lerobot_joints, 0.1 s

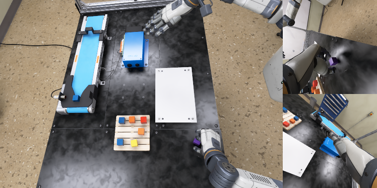R joints 102 26 -58 80 -116 105 -136, 528 -111 225, 0 0 -100, 100 0 0, 28, tips 56 104 75, 26 140 101, 5 153 102, -17 145 98, -40 123 85. L joints 56 68 -39 89 117 -91 -105, 431 272 31, 41 -17 -90, 44 90 3, 26, tips 15 -18 125, 15 -75 126, 7 -44 75, -10 -40 66, -21 -39 60. Torso joints 412. Camera 562 393 753, 13 -42 -90, -99 -4 -13
{"right_j1.pos": 102.2, "right_j2.pos": 26.0, "right_j3.pos": -57.7, "right_j4.pos": 79.6, "right_j5.pos": -116.4, "right_j6.pos": 104.8, "right_j7.pos": -136.3, "right_grip.pos": 29, "right_thumb_x.pos": 55.7, "right_thumb_y.pos": 103.7, "right_thumb_z.pos": 74.6, "right_index_x.pos": 26.2, "right_index_y.pos": 140.4, "right_index_z.pos": 100.9, "right_middle_x.pos": 4.7, "right_middle_y.pos": 153.2, "right_middle_z.pos": 101.6, "right_ring_x.pos": -17.3, "right_ring_y.pos": 145.0, "right_ring_z.pos": 97.7, "right_little_x.pos": -39.7, "right_little_y.pos": 123.0, "right_little_z.pos": 85.0, "left_j1.pos": 55.9, "left_j2.pos": 67.6, "left_j3.pos": -39.4, "left_j4.pos": 88.6, "left_j5.pos": 116.6, "left_j6.pos": -91.4, "left_j7.pos": -105.2, "left_grip.pos": 27, "left_thumb_x.pos": 15.1, "left_thumb_y.pos": -18.3, "left_thumb_z.pos": 124.6, "left_index_x.pos": 14.9, "left_index_y.pos": -75.2, "left_index_z.pos": 125.7, "left_middle_x.pos": 6.6, "left_middle_y.pos": -43.9, "left_middle_z.pos": 74.7, "left_ring_x.pos": -10.0, "left_ring_y.pos": -40.3, "left_ring_z.pos": 65.8, "left_little_x.pos": -21.4, "left_little_y.pos": -39.1, "left_little_z.pos": 59.5, "t1.pos": 412.4}

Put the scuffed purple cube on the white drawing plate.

{"right_j1.pos": 102.3, "right_j2.pos": 26.0, "right_j3.pos": -57.7, "right_j4.pos": 79.5, "right_j5.pos": -116.4, "right_j6.pos": 104.8, "right_j7.pos": -136.4, "right_grip.pos": 30, "right_thumb_x.pos": 55.0, "right_thumb_y.pos": 103.3, "right_thumb_z.pos": 74.9, "right_index_x.pos": 26.5, "right_index_y.pos": 143.2, "right_index_z.pos": 97.0, "right_middle_x.pos": 4.8, "right_middle_y.pos": 153.2, "right_middle_z.pos": 101.6, "right_ring_x.pos": -17.2, "right_ring_y.pos": 145.2, "right_ring_z.pos": 97.5, "right_little_x.pos": -40.4, "right_little_y.pos": 123.2, "right_little_z.pos": 85.0, "left_j1.pos": 56.3, "left_j2.pos": 68.7, "left_j3.pos": -42.7, "left_j4.pos": 88.8, "left_j5.pos": 117.5, "left_j6.pos": -88.9, "left_j7.pos": -106.9, "left_grip.pos": 27, "left_thumb_x.pos": 15.3, "left_thumb_y.pos": -18.7, "left_thumb_z.pos": 124.4, "left_index_x.pos": 15.4, "left_index_y.pos": -75.5, "left_index_z.pos": 124.9, "left_middle_x.pos": 6.6, "left_middle_y.pos": -43.9, "left_middle_z.pos": 74.7, "left_ring_x.pos": -10.1, "left_ring_y.pos": -40.2, "left_ring_z.pos": 65.9, "left_little_x.pos": -21.1, "left_little_y.pos": -39.2, "left_little_z.pos": 59.6, "t1.pos": 411.9}
